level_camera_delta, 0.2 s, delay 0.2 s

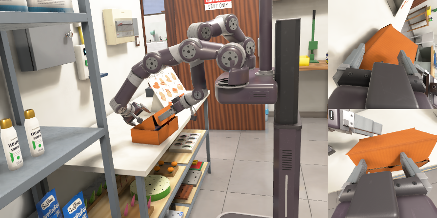R -28 431 1449, -76 53 37, 44 0 90, 94. L -159 445 1489, 36 54 77, 78 -62 7, 93. Base. Camera 1339, -2 27 96, 100 9 0

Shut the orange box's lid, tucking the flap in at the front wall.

R496501502500500500501 L501501500500500499499 B500500500
